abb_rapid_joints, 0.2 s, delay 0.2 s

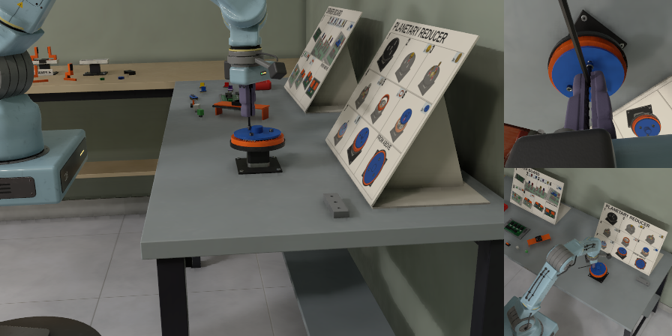R joints 28 35 24 104 -33 53 -145, 556 -97 109, 1 0 -100, 68 73 1, 3. Torso joints 417. Camera 469 -1267 349, 8 95 -29, 100 -9 -2
MoveAbsJ [28.0,34.8,24.0,103.5,-33.1,52.5,-145.2], vmax, fine, tool0;
g_MoveTo 3.5;
Set_torso [416.7];

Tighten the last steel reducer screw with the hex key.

MoveAbsJ [19.4,33.7,12.0,103.1,-23.3,51.4,-103.8], vmax, fine, tool0;
g_MoveTo 0.0;
